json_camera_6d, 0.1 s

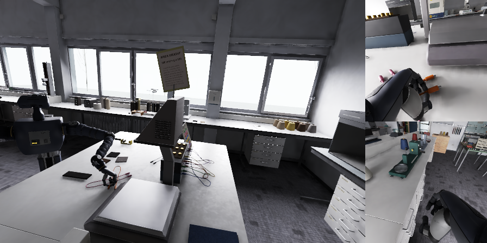R -1283 266 773, 41 90 17, -31 32 -90, 7, tips 18 31 106, 18 63 108, 7 43 74, -10 40 66, -21 39 59. L -519 469 1087, 5 97 -22, -97 -1 -24, 0, tips 17 -35 107, 19 -54 109, 6 -43 74, -10 -40 66, -22 -39 59. Base. Camera 761, 7 -97 -25
{"right": {"position": [-1.283, 0.266, 0.773], "rotation": [0.857, -0.315, -0.409, -0.312, 0.316, -0.896], "gripper": 0.007, "thumb": [0.018, 0.031, 0.106], "index": [0.018, 0.063, 0.108], "middle": [0.007, 0.043, 0.074], "ring": [-0.010, 0.040, 0.066], "little": [-0.021, 0.039, 0.059]}, "left": {"position": [-0.519, 0.469, 1.087], "rotation": [0.237, -0.225, -0.945, -0.970, -0.006, -0.241], "gripper": 0.000, "thumb": [0.017, -0.035, 0.107], "index": [0.019, -0.054, 0.109], "middle": [0.006, -0.043, 0.074], "ring": [-0.010, -0.040, 0.066], "little": [-0.022, -0.039, 0.059]}, "base": [0.000, 0.000, 0.000]}

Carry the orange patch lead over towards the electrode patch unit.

{"right": {"position": [-1.283, 0.266, 0.773], "rotation": [0.857, -0.315, -0.409, -0.312, 0.316, -0.896], "gripper": 0.007, "thumb": [0.018, 0.031, 0.106], "index": [0.018, 0.063, 0.108], "middle": [0.007, 0.043, 0.074], "ring": [-0.010, 0.040, 0.066], "little": [-0.021, 0.039, 0.059]}, "left": {"position": [-0.518, 0.447, 1.081], "rotation": [0.237, -0.226, -0.945, -0.970, -0.005, -0.242], "gripper": 0.000, "thumb": [0.018, -0.040, 0.104], "index": [0.020, -0.049, 0.105], "middle": [0.006, -0.043, 0.072], "ring": [-0.010, -0.040, 0.063], "little": [-0.021, -0.039, 0.057]}, "base": [0.000, 0.000, 0.000]}
